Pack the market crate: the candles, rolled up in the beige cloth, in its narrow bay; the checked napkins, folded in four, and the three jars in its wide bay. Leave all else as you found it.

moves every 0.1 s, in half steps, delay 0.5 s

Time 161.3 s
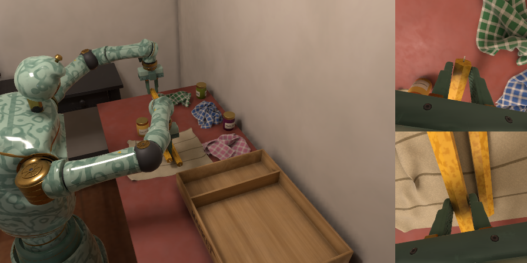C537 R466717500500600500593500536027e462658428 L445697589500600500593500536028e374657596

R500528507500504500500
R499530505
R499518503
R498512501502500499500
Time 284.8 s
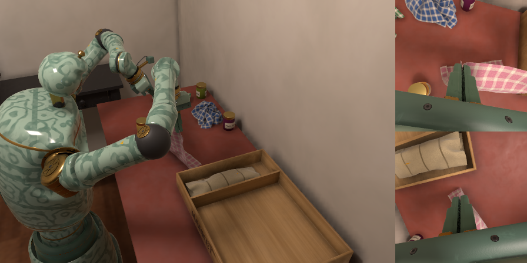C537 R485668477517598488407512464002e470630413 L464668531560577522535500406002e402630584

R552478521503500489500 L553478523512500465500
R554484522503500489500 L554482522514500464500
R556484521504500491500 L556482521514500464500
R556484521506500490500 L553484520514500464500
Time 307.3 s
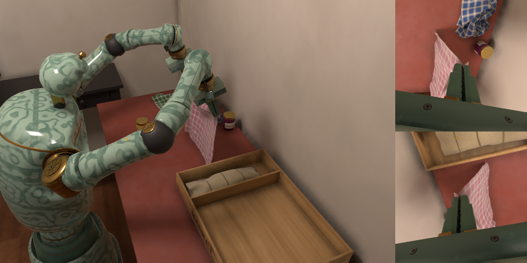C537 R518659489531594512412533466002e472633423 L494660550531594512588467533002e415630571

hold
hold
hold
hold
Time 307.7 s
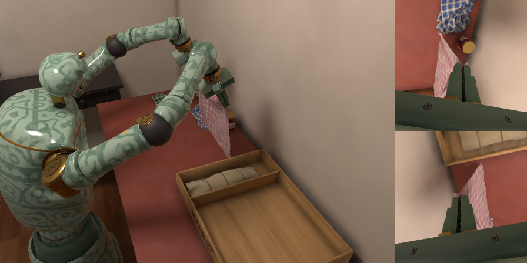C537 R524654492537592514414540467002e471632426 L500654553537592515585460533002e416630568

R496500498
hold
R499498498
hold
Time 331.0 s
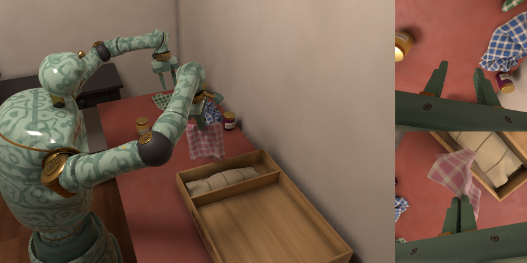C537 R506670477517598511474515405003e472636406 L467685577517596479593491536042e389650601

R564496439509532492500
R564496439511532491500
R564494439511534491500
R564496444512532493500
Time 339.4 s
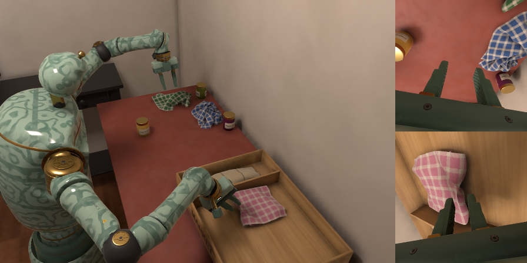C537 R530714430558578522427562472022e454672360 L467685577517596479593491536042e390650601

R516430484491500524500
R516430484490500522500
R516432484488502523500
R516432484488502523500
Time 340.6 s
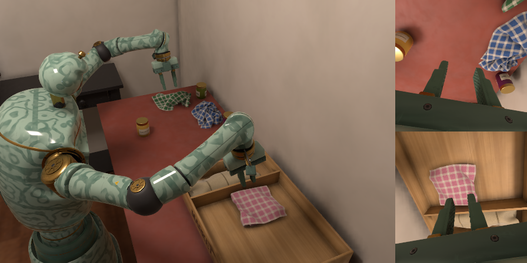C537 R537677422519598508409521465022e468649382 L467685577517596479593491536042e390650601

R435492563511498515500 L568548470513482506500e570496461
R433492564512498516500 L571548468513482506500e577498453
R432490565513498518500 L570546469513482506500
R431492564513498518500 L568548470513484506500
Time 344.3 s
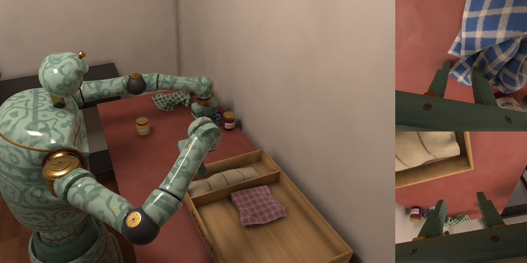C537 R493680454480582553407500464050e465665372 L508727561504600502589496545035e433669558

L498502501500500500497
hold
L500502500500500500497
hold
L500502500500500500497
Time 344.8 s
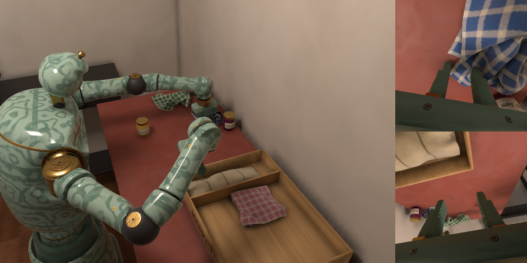C537 R493680454480582553407500464050e465665372 L508727561504600501589496545032e433669557

hold
L498502501502500499497
hold
L498502501500500500497
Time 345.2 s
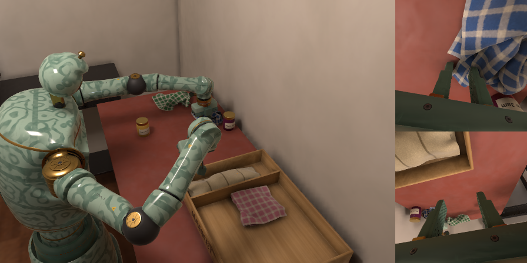C537 R493680454480582553407500464050e465665372 L508727561504600501589496545026e433669557

hold
L500502500500498500497
hold
L498502501500500500497
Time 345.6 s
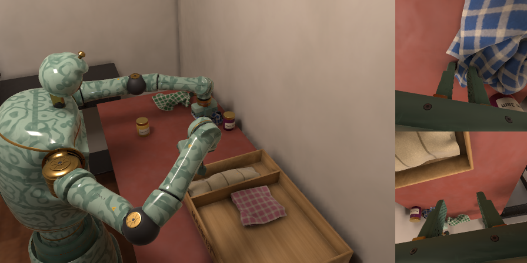C537 R493680454480582553407500464050e465665372 L508727561505600502589495545020e433669558

hold
L498502501500500500497
hold
L498502501501500502497
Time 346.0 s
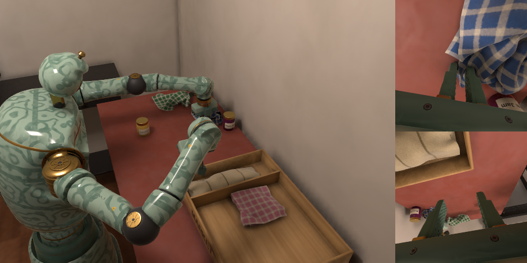C537 R493680454480582553407500464050e465665372 L508727561504600501589495545015e433669558

hold
hold
hold
hold
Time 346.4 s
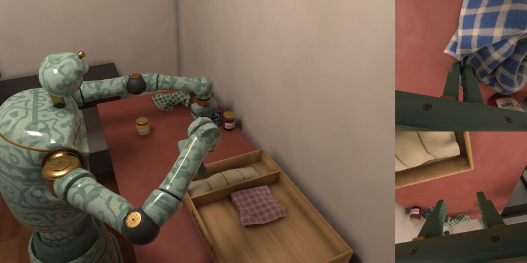C537 R493680454480582553407500464050e465665372 L508727561505600501589495545008e433669558

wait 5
L500502500
hold
hold
hold
L498502501500500500497
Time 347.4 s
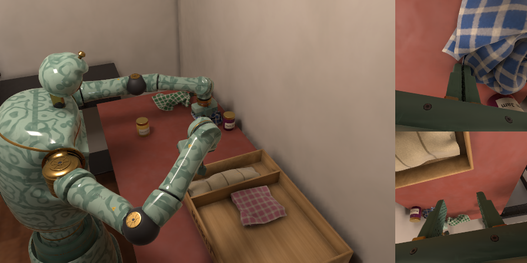C537 R493680454480582553407500464050e465665372 L508727561504600502589496545002e433669557

hold
hold
L500502500500498500504
hold
L498502501500500500500
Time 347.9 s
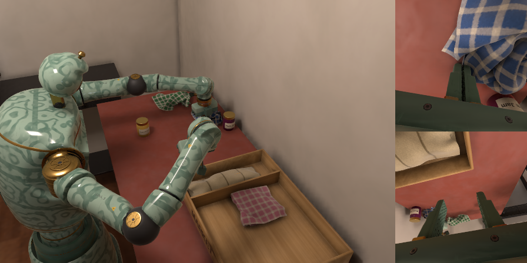C537 R493680454480582553407500464050e465665372 L508727561504600502589496545002e433669557

hold
hold
L496492498
L494482497501500497500
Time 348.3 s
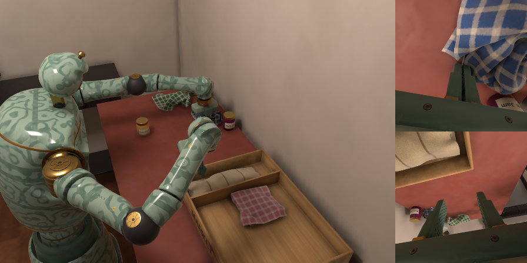C537 R493680454480582553407500464050e465665372 L508727561504600502589496545002e433669557

L491474496
L489472497
L491472496499500498500e491478519
L491472493501500497500e489474520
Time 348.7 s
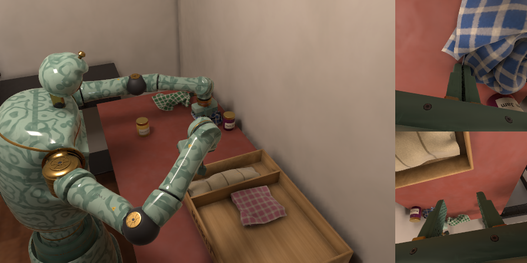C537 R493680454480582553407500464050e465665372 L508727561504600502589495545002e433669557

L485458490502500496500e483466526
L482440485501500495500e478456529
R497498499 L480430482502500492500e478452529
L479432480501500495500
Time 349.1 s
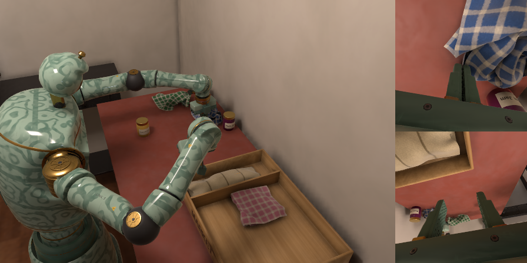C537 R493680454480582553407500464050e465665372 L506722560506600502589494545002e431665563

L482432481501500495500
L482432481503500494500
L480432482503500494500
L479430480503500494500
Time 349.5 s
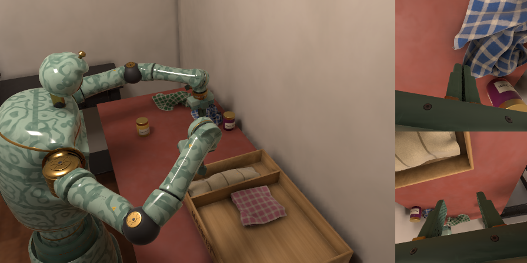C537 R493680454480582553407500464050e465665372 L504713558510599504589489545002e426656570

L479432480501500495500
L479432480501500495500
L477432472500500493500
L476432463498500492500
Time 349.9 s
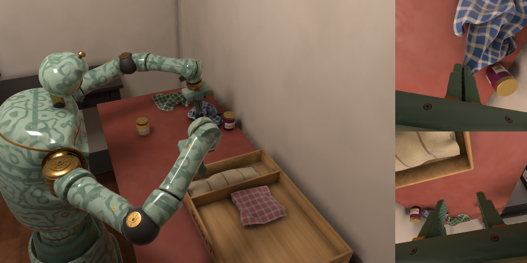C537 R493680454479582553407500464050e465665372 L500699554515599506588484545002e422648573

L474432460496502493500
L474432460496502493500
L474432460497500490500e477456493
L473432458497500490500e475454489
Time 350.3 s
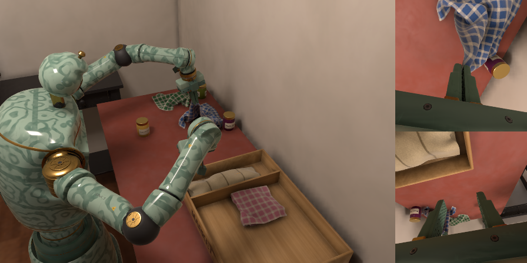C537 R493680454479582553407500464050e465665372 L496685550520598507587479545002e418640574

L471432459495502491500
L473432458496502493500
L474432460496500493500
L474436460496500493500
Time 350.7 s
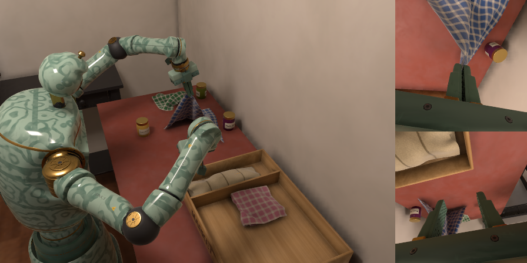C537 R493680454479582553407500464050e465665372 L491671541525597505586475545002e414631573

L477450460
L480464461496502498500
L481474463496502500500
L480476465496500500500
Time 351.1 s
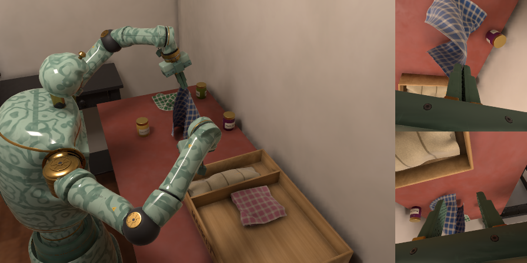C537 R493680454480582553407500464050e465666372 L485657533531595502585471545002e410623570

L480476465496500500500
L481476463496500500500
L481474463496502500500e505496488
L482476464496502500500
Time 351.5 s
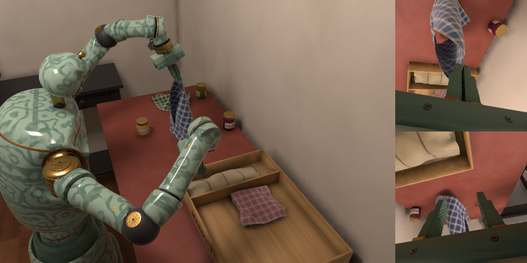C537 R493680454480582553407500464050e465666372 L481648526534594500584469545002e408619567

L488494475
L492508486
L496516493
L497516495
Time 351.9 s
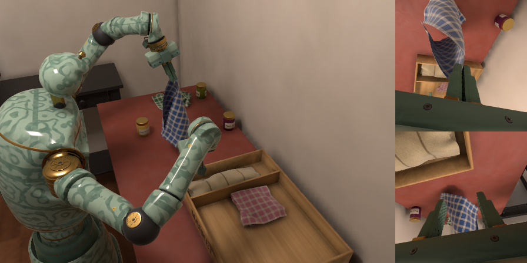C537 R493680454480582553407500464050e465665372 L477642517534594497584471546002e407616563

L497510495
hold
hold
hold
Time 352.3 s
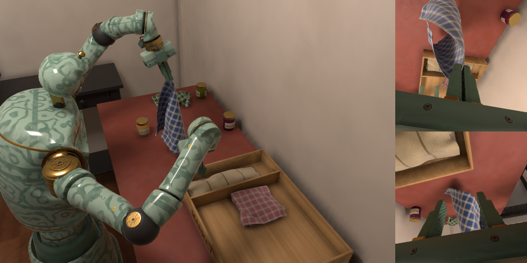C537 R493680454480582553407500464050e465665372 L475641513534594495584472546002e407615562

hold
hold
hold
hold
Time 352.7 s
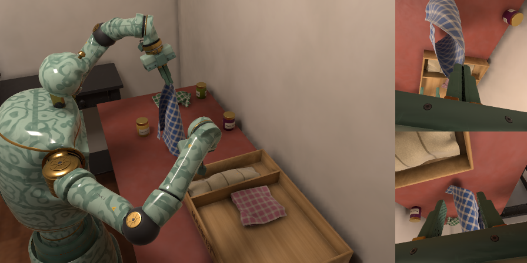C537 R493680454480582553407500464050e465665372 L474644512534594495584472546002e408616563

hold
hold
hold
hold
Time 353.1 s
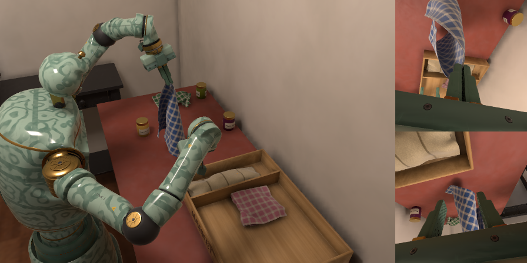C537 R493680454480582553407500464050e465665372 L474644512534594495584472546002e408616563

hold
hold
hold
hold
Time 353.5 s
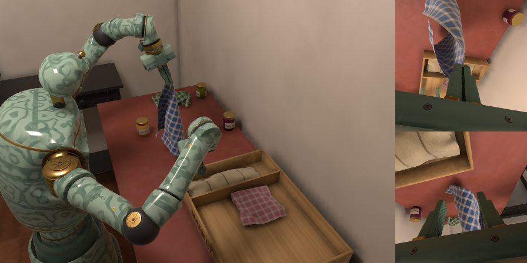C537 R493680454480582553407500464050e465665372 L474644512534594495584472546002e408616563

hold
hold
hold
hold
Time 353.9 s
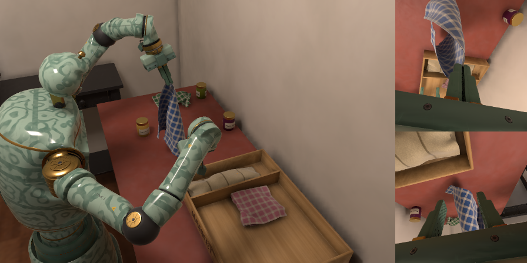C537 R493680454480582553407500464050e465665372 L474644512534594495584472546002e408616563

hold
hold
hold
hold
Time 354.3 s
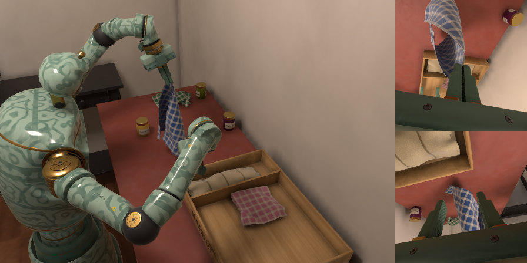C537 R493680454480582553407500464050e465665372 L474644512534594495584472546002e408616563

hold
hold
hold
hold
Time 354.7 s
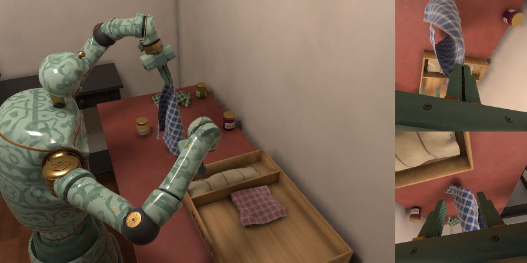C537 R493680454480582553407500464050e465665372 L474644512534594495584472546002e408616563

hold
hold
hold
hold
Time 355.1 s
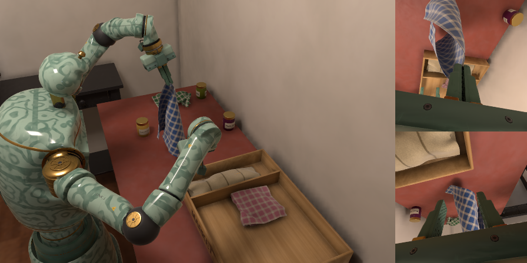C537 R493680454480582553407500464050e465665372 L474644512534594495584472546002e408616563

R494502506504500502500 L498496501497492499500
R488506512508500502500 L498494501494484501500
R485510514509500504500 L497494499493480500500
R483510515509500504500 L499492498493480500500e501498497
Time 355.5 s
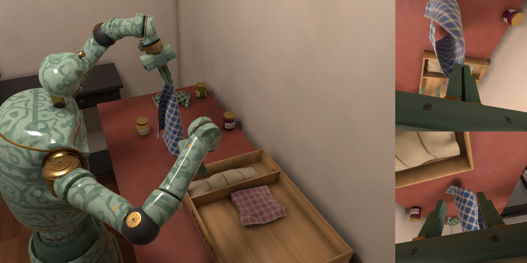C537 R493680454480582553407500464050e465665372 L474644512534594495584472546002e408616563

R486510515509500504500 L498492501494482501500e506504499
R484510516509500504500 L498494501494482501500e503502498
R485510514509500504500 L500494500494482501500
R485508514509500504500 L499492498493480500500e501500497
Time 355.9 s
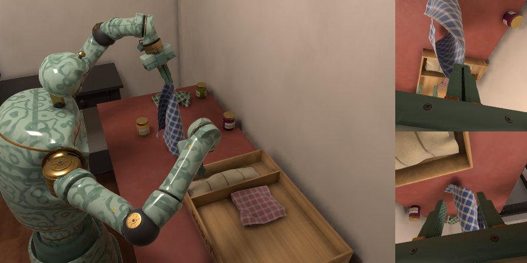C537 R492681455479581555407500464050e465666372 L474643512534594495582473551002e407616563

R485508514509500504500e492506491 L497492499493480500500e505506501
R486510515509500504500 L498494501494480501500
R485508514511500503500 L498496501492482502500
R486510513509500504500 L499498498494482501500
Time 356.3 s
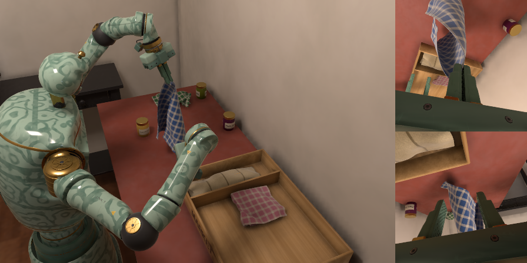C537 R489683459476576561407499464050e464670370 L474642512534594495573477564002e407615562

R486508513508500502500 L497498499493480500500
R486510513508500502500 L498498501493480500500e501502502
R486508513509500504500 L498498501492482502500
R486510513509500504500 L500500500492482502500e505506501
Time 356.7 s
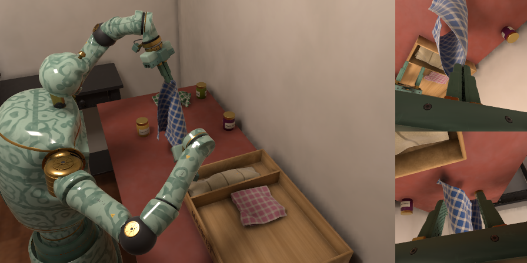C537 R486685462475571565407500464050e463671369 L474641512534594495565480574002e408616562

R488510512511500503500 L499498498494480501500
R485508511511500503500 L497498499494480501500
R485508511509500504500 L497498499493482500500
R487510514507500505500 L498502501493482500500e502502503
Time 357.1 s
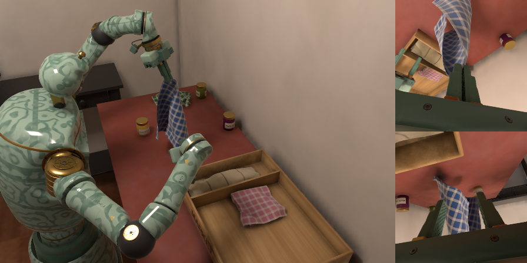C537 R483688465473566570407500464050e461674368 L474641512534594495553485584002e407615562

R486516520505500501500 L498510501
R483518526 L500516500498496501500e511516510
R488512519 L499512498e510514508
R495504507
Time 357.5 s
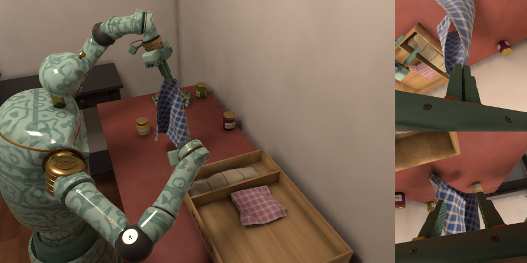C537 R481689467472561574407500464050e460676367 L474640512533594495542490590002e407615561

hold
hold
hold
hold
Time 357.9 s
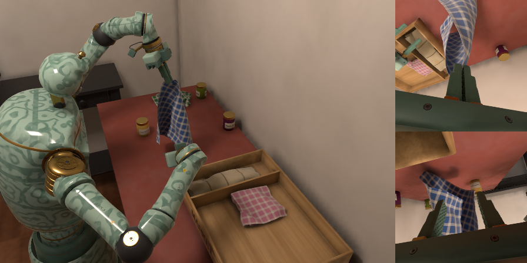C537 R478693472471557577407500464050e461679368 L474643512534594495535493594002e409617563

hold
hold
hold
hold
